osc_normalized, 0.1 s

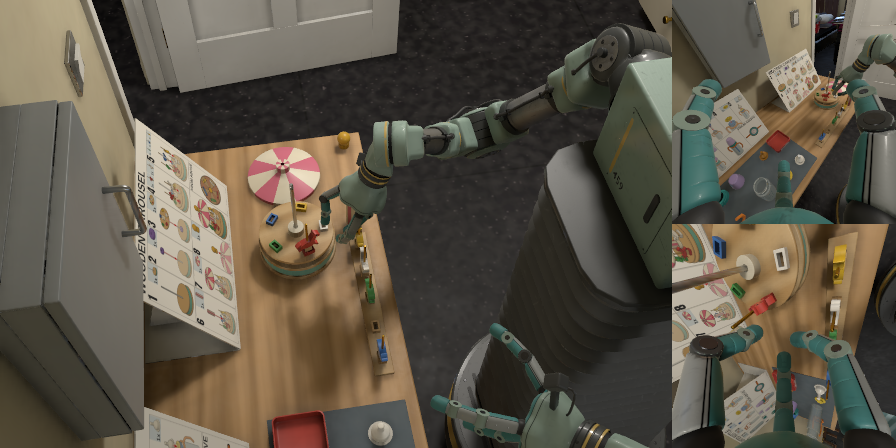R 522 -219 165, 41 9 -91, -71 66 -25, 30, tips 0 -36 147, 15 8 147, -15 9 147. L 424 251 451, 67 -70 -25, -61 -71 34, 142, tips 0 82 147, 71 -41 147, -71 -41 147. Base. Camera 649 609 1406, -8 -56 -82, -99 17 -2

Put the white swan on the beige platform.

[-0.067, 0.011, -0.033, 0.001, -0.014, 0.166, 0.58, 0.000, 0.000, 0.000, 0.000, 0.000, 0.000, 0.000, 0.000, 0.000, 0.000, 0.000, 0.000, 0.000, 0.000, 0.000, -1.00, 0.000, 0.000, 0.000, 0.000, 0.000, 0.000, 0.000, 0.000, 0.000, 0.000, 0.000, 0.000]
